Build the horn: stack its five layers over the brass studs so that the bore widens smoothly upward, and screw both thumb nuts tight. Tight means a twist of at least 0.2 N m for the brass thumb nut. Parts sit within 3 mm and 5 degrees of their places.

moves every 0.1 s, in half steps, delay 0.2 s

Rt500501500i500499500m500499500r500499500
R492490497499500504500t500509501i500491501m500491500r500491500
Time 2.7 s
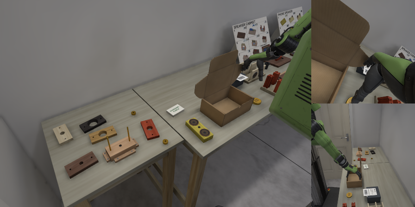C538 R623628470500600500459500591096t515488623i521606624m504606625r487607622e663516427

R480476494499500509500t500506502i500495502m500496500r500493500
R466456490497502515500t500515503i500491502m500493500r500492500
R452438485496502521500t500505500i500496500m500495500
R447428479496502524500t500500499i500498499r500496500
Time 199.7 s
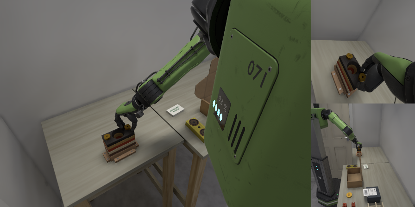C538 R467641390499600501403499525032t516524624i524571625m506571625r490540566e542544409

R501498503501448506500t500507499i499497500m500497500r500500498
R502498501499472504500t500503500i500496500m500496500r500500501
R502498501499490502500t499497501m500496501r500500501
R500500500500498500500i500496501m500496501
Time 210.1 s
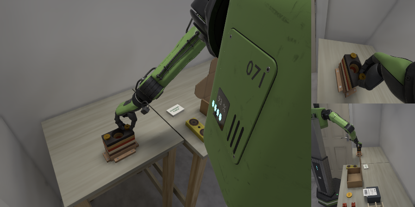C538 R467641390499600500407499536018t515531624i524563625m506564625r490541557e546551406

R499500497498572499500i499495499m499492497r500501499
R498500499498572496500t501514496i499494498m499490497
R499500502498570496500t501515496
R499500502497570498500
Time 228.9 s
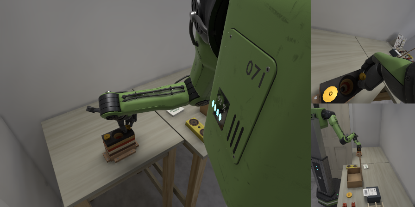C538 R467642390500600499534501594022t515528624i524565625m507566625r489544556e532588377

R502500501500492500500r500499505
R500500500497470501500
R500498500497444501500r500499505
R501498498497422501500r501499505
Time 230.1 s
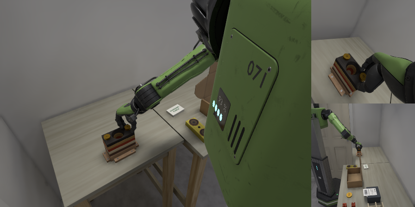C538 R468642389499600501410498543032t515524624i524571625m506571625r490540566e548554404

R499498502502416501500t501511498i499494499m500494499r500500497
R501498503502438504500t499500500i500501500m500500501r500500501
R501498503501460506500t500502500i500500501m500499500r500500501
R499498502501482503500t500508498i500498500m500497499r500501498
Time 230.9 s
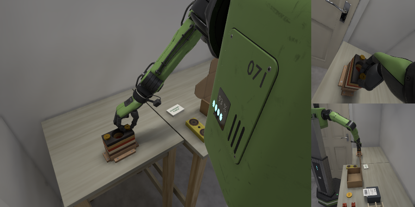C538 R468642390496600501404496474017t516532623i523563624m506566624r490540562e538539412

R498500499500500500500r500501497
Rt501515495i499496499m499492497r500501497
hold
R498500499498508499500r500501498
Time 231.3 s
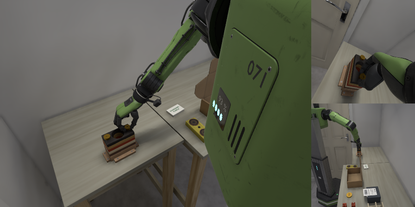C538 R468642390495600501404496474016t516532623i523563624m506565625r490541558e538539411

R497500501498522496500
R496502499498540496500
R496502499498558496500
R498500499499568497500
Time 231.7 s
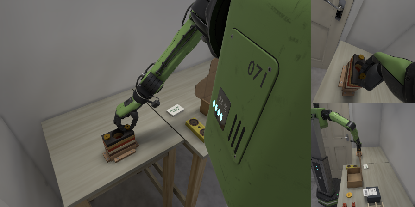C538 R467642390497600500401498490016t516532623i523562624m506565624r490542556e540541411

R498502499500572500500
R498504499499572502500
R498502499500572500500
R498502499501572498500
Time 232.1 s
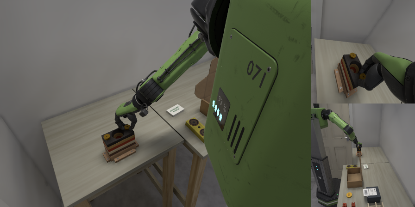C538 R467642390498600500409498542016t516532623i523562624m506565624r490542556e547553405

R498502499499572497500
R499502502497572498500
R501502503497572498500
R501502503497572498500
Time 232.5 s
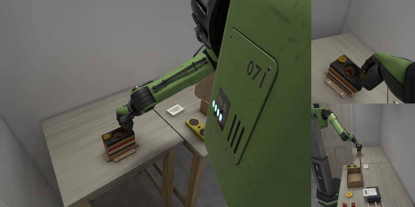C538 R467642390499600500444500583016t516533623i523563624m506566624r490542556e549571393

R501502503497572498500t500513496r500501499
R503502502498572499500
R503502502499572497500
R504502501502564497500
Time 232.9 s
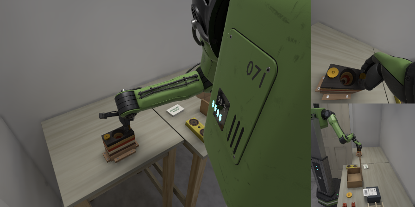C538 R466642390499600498494502600016t516533623i523563624m506565624r490543556e541583383

R503502499502550497500t499511496i500497499m500493498
R503502502503532499500t499506498i500498499m500496499
R504502501501516498500t500499500i499500500m500499500
Rt500499500i500502500m500501500
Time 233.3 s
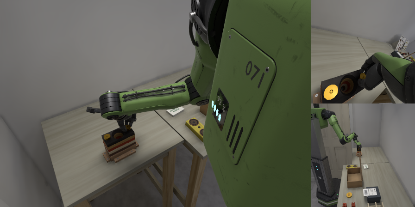C538 R466642390499600499532501595017t516532623i523563624m506566624r490543555e532588377

R503502499500502500500t500498500i500503500m500503500
R502502501499492502500t500497500i500504500m500504500
R500500500497472501500t499493500i500506500m500505500r500499503
R500498500497446501500t499493501i500505501r500499505
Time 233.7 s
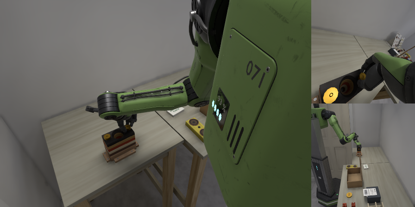C538 R467642390500600499532501595023t516529623i523566624m506568624r490543555e532588377

R500498500499422502500m500502501r500499505
R502500497501408503500r500499505
R502500494503404502500t500499500i501501500r500499505
R500500493503402502500t500499500r500499504
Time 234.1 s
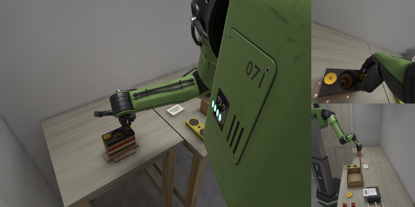C538 R467642390500600498479502598034t515522624i523571625m506572625r490542561e544580385

R499502494502404504500r500499503
R502502497502404504500t500503500m500499500
R503500499502402501500t500508499i499497500m500496499r500500499
R501500503500404500500t500514497i499494499m500493498r500500497
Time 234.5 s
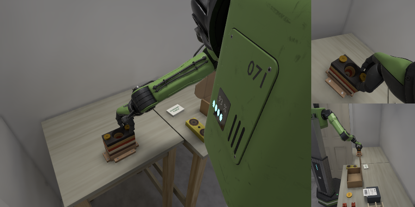C538 R467642389499600501419498558034t516522624i524572625m506572625r490540566e550560400

R499500504500404500500t501515497i499493499m500493498
R501498503501416503500t500508498r500500497
R499498502501436506500t498491502i501502501m501503501r500500503
R499498502501460506500t498493501i501500501
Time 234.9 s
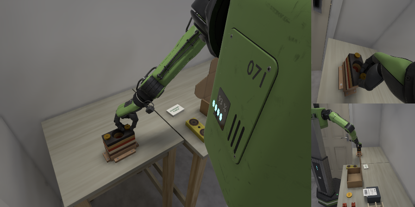C538 R468642390498600501400498493018t517532623i523565624m506566624r490540563e541542410

R499498502502482504500i501499501
R499498502502494501500i500497501m500501501
Rt500503500i499500500m499499500
Rt501510498i499497499m499495499r500500498
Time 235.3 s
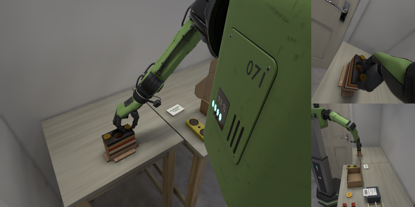C538 R468642390495600501404495474026t515526624i524565625m507569625r490540566e539540411

Rt500504501i500498500m500495500r500499500
Rt499497501
Rt500501500i500499500m500501500r500500501
R498502499500502500500t501509497i499497498m500498498r500501498
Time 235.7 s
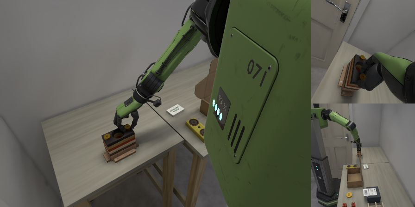C538 R468642390495600501404495474021t515528625i524564626m506566625r490540566e539540411

R500502500498510499500m500497498r500500497
R500500500498520496500t500506498i500498499m500498499r500500497
R498500499498538496500t500507499i500497500m500498500r500500497
R497502498498556496500t501509498i500496499m500496499r500500497
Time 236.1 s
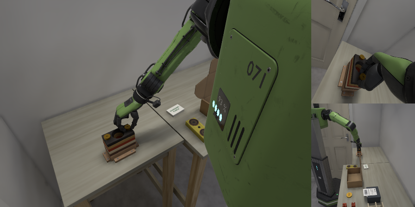C538 R468642390496600501402497481019t515530624i523563624m506566624r490540563e539540411

R498500499498568496500t501510497i499496499r500500497
R498502499498570499500t504513497i499496499m500495499r500500497
R497502498500572500500t507514496i499495499m499494498r500501497
R499502497500572500500t503515496i499493499m499493498
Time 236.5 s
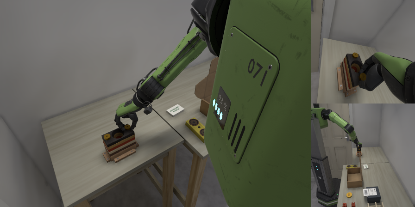C538 R467642390498600500404498529015t514532623i523561624m506565624r490540559e546549406

R498502499498572499500t501513496i499494498r500501498
R497502501499570497500i499493497m500492497r500501498
R497500501498570496500t501511497i499493498r500501499
R499500502497570498500t501510497i499494499m500493498r500502499
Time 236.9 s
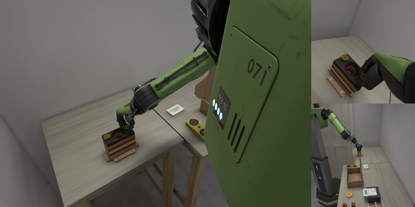C538 R467642390499600500433499574014t515534623i523561625m506565625r490542557e550567395

R501500503497572498500
R501502503497572498500t501510497i499495498m500493498
R502502501499572497500t501509497i499496498m500494498
R503502502501570498500t501505499i500497499
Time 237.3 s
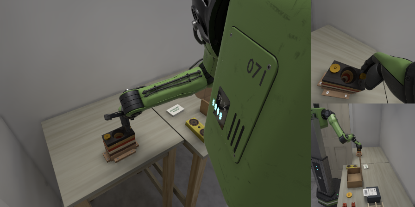C538 R467642390499600497481502598012t515535623i523560625m506564625r490543556e543580385

R503502502502562497500t500502499i500499500m500498499r500500501
R502502501504548498500t500499500i500501500m500500501
R501502503503532499500t500495500i500505500m500505500r500499502
R501502503503516499500t500489501i500511500m500510500r500498504
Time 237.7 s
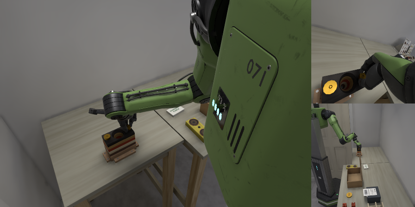C538 R467642390499600498527502596012t514534623i524561625m506563625r490544556e534587377

Rt501490501m500507500r500498506
R502502501501502498500i500507501r500498506
R502500501500490500500t500496501r500499505
R500500500497470501500
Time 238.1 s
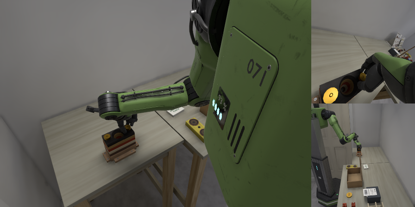C538 R467642390500600499535501594032t515524624i524571625m506572625r490541562e532588376

R500502500497446501500r500500502
R498502499497422501500
R498502496499406502500
R499502494503402502500
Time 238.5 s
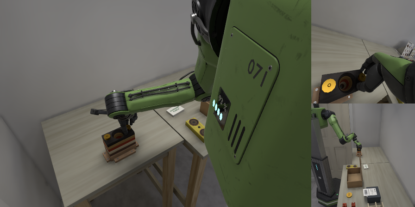C538 R467642390500600498497502600035t515522625i524572625m506572625r490540566e540583382

R500504493503404502500
R500504493502404504500
R503504495502404504500t500504499i500498500
R504502501502404501500t500508498i499496499m500497499r500500499
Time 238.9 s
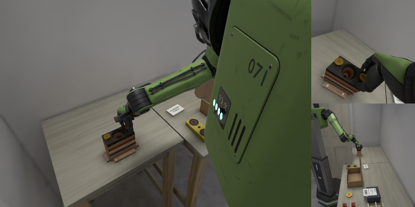C538 R467642389499600500431499572035t516522625i524573625m506572625r490540566e550566396

R501502506500404500500t500510498i499495499m500496499r500500497
R498500506500402500500t500509498i500496499m500496499
R499500502502414501500t500507499i500496500m500496500r500500497
R499498502503436507500t500507499i500496500m500496500r500500497
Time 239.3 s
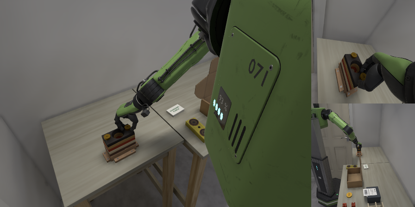C538 R468642390498600501400498507022t516531623i523568624m506568624r490540563e543545409

R499498502503460507500t500507498i500496499m500496499
R502498501502482504500t500508498i500496499m500496499r500500497
Rt499510497i499495499m500494498
Rt498506499i499497500m500496499r500501497
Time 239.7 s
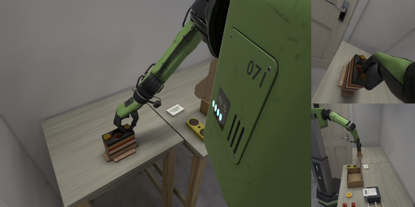C538 R468642390495600502404495474015t518535622i523564624m506566624r490541560e539540411

Rm500495499
Rr500501498
Rt499509497i500497499m500496499r500501499
R497500501498506499500t500512496i500495499m500494498r500501499
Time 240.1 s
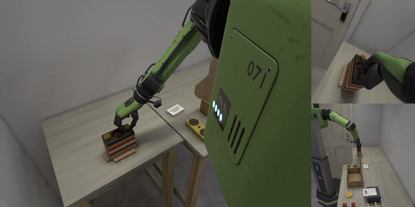C538 R468642390495600502404495474012t517535623i523562624m506564624r490542557e539540411

R496498502496520495500r500501499
R496500502497540493500t499512496i499496499m500494498
R496500499498558496500t499510497i500497499
R498500499498568499500t499507498i500498500m500495499
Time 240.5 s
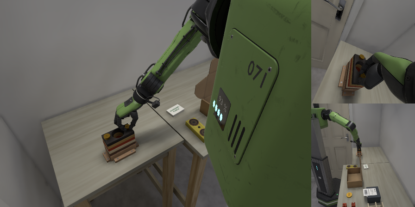C538 R467642390498600501401498490010t517536623i523559624m506563624r490543556e540541411

R498502499500570500500
R500502500500572500500t498503499i500502500m500497499
R500502500500572500500t498501500i500503500m500498499r500500501
R500502500498572499500t498499500m500498499r500499502
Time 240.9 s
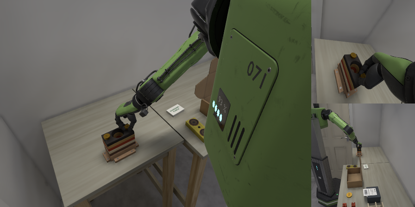C538 R467642390498600500409498542010t517536623i523559624m506564625r490543556e547553404

R499502502499570497500t499500500i500502501r500499503
R499500504498570496500t500503499i499500500m500496499
R499500504497570498500t501508498i499497499m500494498
R499500504497572498500t500508498i499496499m500494498r500501499
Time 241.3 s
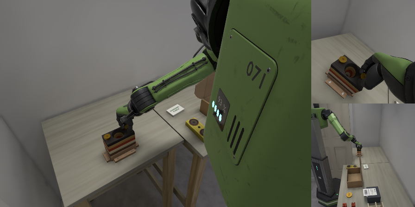C538 R467642389499600500444500583015t516534624i523563625m506565625r490542558e549571393

R501500503498572496500t499508498r500501498
R501500503499570497500
R502500504501570498500t499505498m500496499r500500498
R503500502501562498500t500503499i500499499m500498499r500500499
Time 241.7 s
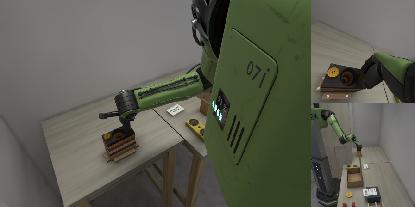C538 R467642390500600497495503600011t516536623i523561624m506564625r490543557e540583382

R502500501503548499500t501499500i500501500m500501500r500500501
R501500503503532499500t501497500i500502500m500502500r500500502
R502500504501516498500t501495500i500504500m500504500
Rt500495500i500504500m500504500
